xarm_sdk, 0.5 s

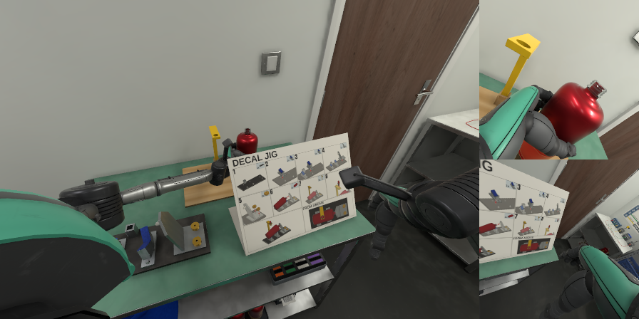R 425 -75 236, 0 0 -100, 100 0 0, 96, tips 15 -12 123, 21 106 124, 4 106 125, -13 107 122, -28 104 102. L 685 358 133, 85 -43 -30, -45 -89 -2, 82, tips 15 1 125, 20 -98 126, 4 -92 125, -13 -92 121, -28 -94 107. Base. Head 30 34. Camera 99 44 583, 69 41 -60, 50 -87 -2
right.set_servo_cartesian([425.2, -74.6, 235.7, -179.9, 0.0, 90.0])
right.set_gripper_position(850)
right.move_thumb(15.0, -12.0, 123.1)
right.move_index(21.1, 105.6, 124.2)
right.move_middle(4.0, 106.3, 125.3)
right.move_ring(-12.5, 106.7, 121.6)
right.move_little(-28.1, 104.4, 102.2)
left.set_servo_cartesian([685.0, 357.6, 132.7, -176.8, -72.6, -29.8])
left.set_gripper_position(722)
left.move_thumb(14.6, 1.3, 124.6)
left.move_index(20.3, -98.4, 126.5)
left.move_middle(3.9, -92.1, 125.1)
left.move_ring(-12.8, -92.2, 121.4)
left.move_little(-28.1, -94.5, 106.9)
base.move(0.0, 0.0, 0.0)
head.move(29.8, 34.4)

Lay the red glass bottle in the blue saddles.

right.set_servo_cartesian([424.2, -74.7, 236.1, -180.0, 0.0, 90.0])
right.move_thumb(14.9, -12.0, 123.1)
left.set_servo_cartesian([575.9, 381.1, 161.0, -175.3, -67.3, -42.4])
left.set_gripper_position(587)
left.move_thumb(18.6, -31.7, 123.6)
left.move_index(21.0, -86.9, 128.9)
left.move_middle(4.0, -79.9, 124.2)
left.move_ring(-12.4, -88.8, 121.6)
base.move(-0.1, 0.0, 0.0)
